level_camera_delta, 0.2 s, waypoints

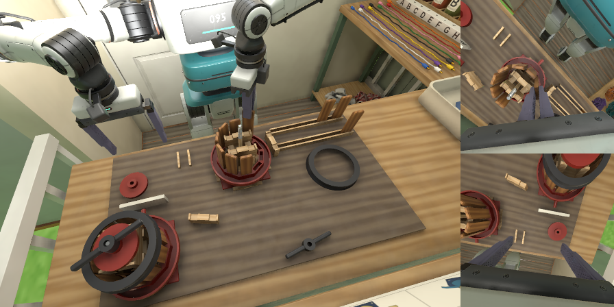R -276 445 328, 0 100 0, -97 0 -26, 128. L 30 453 435, 0 100 0, 39 0 92, 10. Base. Camera 664, -4 84 54, 100 5 0

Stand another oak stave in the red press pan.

R500500500 L500516500500499500490 B500500500
